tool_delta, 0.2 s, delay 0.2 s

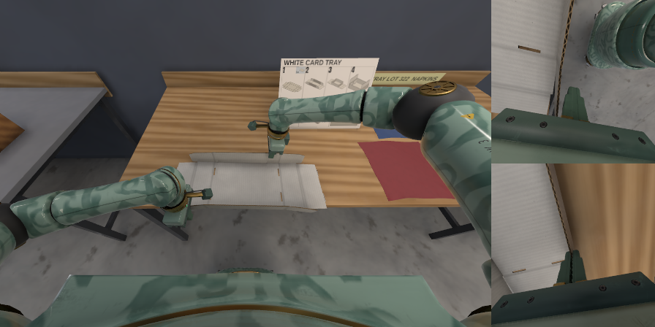R 101 506 408, -2 100 5, 2 -5 100, 2. L -187 539 173, -1 100 -1, -3 -1 -100, 0. Base. Head 0 54. Camera 571, 0 81 58, 100 0 0

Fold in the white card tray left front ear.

R499508502516500500498 L500500500500500500501 B500500500
